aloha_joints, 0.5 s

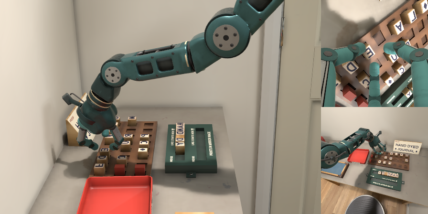R joints 35 32 45 1 -42 128, 480 -363 61, -19 -46 -87, -97 -6 25, 35, tips 0 -26 153, 22 13 153, -23 13 153. Torso joints 810. Camera 713 736 601, -31 -87 -37, -94 35 -3
[0.606, 0.558, 0.782, 0.019, -0.736, 2.242, 0.24, 0.000, -0.026, 0.153, 0.022, 0.013, 0.153, -0.023, 0.013, 0.153, 0.810]

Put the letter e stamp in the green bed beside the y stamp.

[0.607, 0.595, 0.656, 0.025, -0.646, 2.232, 0.24, 0.000, -0.025, 0.153, 0.022, 0.013, 0.153, -0.023, 0.013, 0.153, 0.810]
